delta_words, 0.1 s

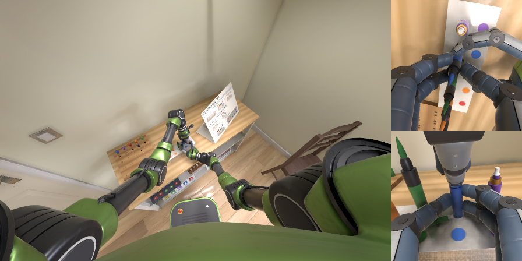R -88 874 453, -59 10 80, 81 0 59, 8, tips 0 -13 145, 12 12 146, -12 12 145. L -88 829 455, -9 99 9, 64 13 -76, 9, tips 0 13 144, 12 -13 146, -12 -12 146. Base. Camera 939, 0 84 54, 100 0 0

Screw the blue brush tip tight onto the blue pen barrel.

R right 0 tipaway 0 close 8t500524487i500481491m500483492 L away 2 ccw 21 open 9t500505501i500495500m500493500 B500500500
